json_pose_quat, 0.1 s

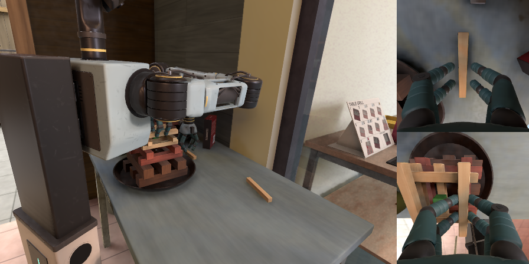R 277 -26 1046, 0 0 -100, -39 -92 0, 11, tips 19 -13 130, 19 15 131, -19 14 131, -19 -14 130. L 535 19 882, 0 0 -100, 91 -42 0, 27, tips 18 21 131, 19 -22 131, -19 -22 131, -19 22 131. Base. Camera -321 -558 1321, 81 49 -32, 53 -85 5
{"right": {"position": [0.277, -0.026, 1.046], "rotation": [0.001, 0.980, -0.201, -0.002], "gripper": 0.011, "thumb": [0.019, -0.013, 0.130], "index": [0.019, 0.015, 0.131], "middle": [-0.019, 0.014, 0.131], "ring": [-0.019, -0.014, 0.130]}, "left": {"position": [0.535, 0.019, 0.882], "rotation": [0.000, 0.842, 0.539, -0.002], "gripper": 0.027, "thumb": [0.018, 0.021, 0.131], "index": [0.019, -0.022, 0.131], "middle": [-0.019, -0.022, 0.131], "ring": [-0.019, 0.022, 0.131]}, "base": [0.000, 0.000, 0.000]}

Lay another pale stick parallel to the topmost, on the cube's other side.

{"right": {"position": [0.277, -0.026, 1.038], "rotation": [0.000, 0.980, -0.201, -0.001], "gripper": 0.000, "thumb": [0.019, 0.009, 0.120], "index": [0.019, -0.020, 0.109], "middle": [-0.019, -0.020, 0.109], "ring": [-0.019, 0.019, 0.110]}, "left": {"position": [0.535, 0.019, 0.866], "rotation": [0.001, 0.842, 0.539, -0.001], "gripper": 0.028, "middle": [-0.019, -0.023, 0.131]}}
